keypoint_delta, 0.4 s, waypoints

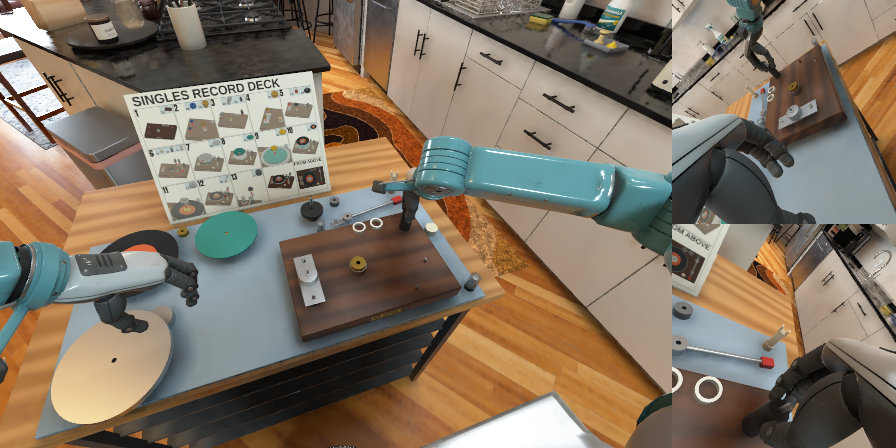R 155 453 436, -1 100 -1, 20 1 98, 18, tips 14 30 124, 24 63 124, 6 62 125. L -239 387 183, -1 100 0, -74 0 -67, 50, tips 15 -15 124, 24 -80 125, 6 -79 125. Base. Head -18 49. Camera 560, 0 75 66, 100 0 0

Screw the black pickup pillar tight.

R498498500491501525512500479t503518494i499493498m499491497 L500500500503500503496500497t500500500i500500500m500500500 B500500500
